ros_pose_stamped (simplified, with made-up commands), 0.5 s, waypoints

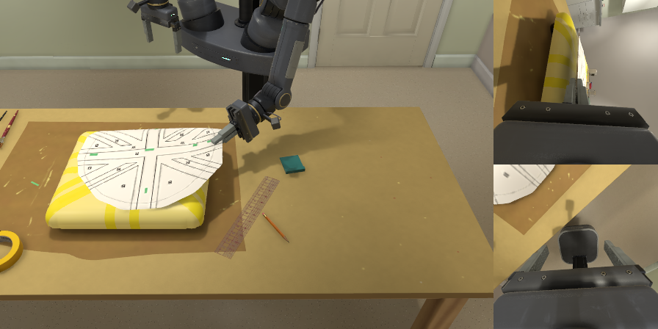R 415 2 988, 0 0 -100, 0 -100 0, 110. L 590 342 872, 93 -25 -26, 20 -25 95, 2. Camera 1275 929 1626, -60 -42 -68, -58 82 0
right_pose: {position: {x: 0.4153, y: 0.0024, z: 0.9882}, orientation: {x: 1.000, y: 0.000, z: -0.001, w: 0.001}}
right_gripper: {position: 0.1100}
left_pose: {position: {x: 0.5903, y: 0.3424, z: 0.8721}, orientation: {x: 0.673, y: 0.420, z: 0.414, w: 0.446}}
left_gripper: {position: 0.0016}

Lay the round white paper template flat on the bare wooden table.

right_pose: {position: {x: 0.4152, y: 0.0022, z: 0.9882}, orientation: {x: 1.000, y: 0.000, z: -0.001, w: 0.000}}
left_pose: {position: {x: 0.5834, y: 0.4265, z: 1.0341}, orientation: {x: 0.746, y: 0.459, z: 0.408, w: 0.258}}
left_gripper: {position: 0.0000}
